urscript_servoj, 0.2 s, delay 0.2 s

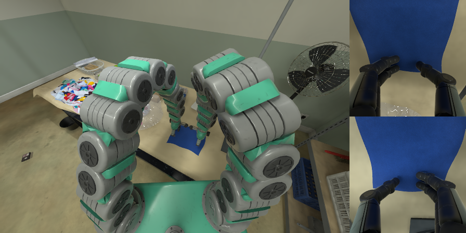R joints -5 8 -11 36 64 8 -23, 408 -185 24, 0 0 -100, 90 -44 -1, 34, tips 0 -26 146, 12 25 147, -12 25 147. L joints -31 12 3 28 -10 10 10, 485 -27 25, 0 0 -100, -90 43 0, 33, tips 0 26 145, 12 -25 146, -12 -25 146. Camera 27 -3 747, 64 -2 -77, -4 -100 0
servoj([-0.0843, 0.1333, -0.1906, 0.6345, 1.1208, 0.1320, -0.3997]) # right
rq_move(186) # right
set_thumb([0.000, -0.026, 0.146]) # right
set_index([0.012, 0.025, 0.147]) # right
set_middle([-0.012, 0.025, 0.147]) # right
servoj([-0.5358, 0.2078, 0.0529, 0.4971, -0.1720, 0.1795, 0.1753]) # left
rq_move(187) # left
set_thumb([0.000, 0.026, 0.145]) # left
set_index([0.012, -0.025, 0.146]) # left
set_middle([-0.012, -0.025, 0.146]) # left

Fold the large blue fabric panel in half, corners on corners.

servoj([-0.0851, 0.1406, -0.1648, 0.6366, 1.1166, 0.1123, -0.4193]) # right
set_thumb([0.000, -0.026, 0.145]) # right
set_index([0.012, 0.025, 0.146]) # right
set_middle([-0.012, 0.025, 0.146]) # right
servoj([-0.5341, 0.2134, 0.0519, 0.4989, -0.1719, 0.1706, 0.1751]) # left
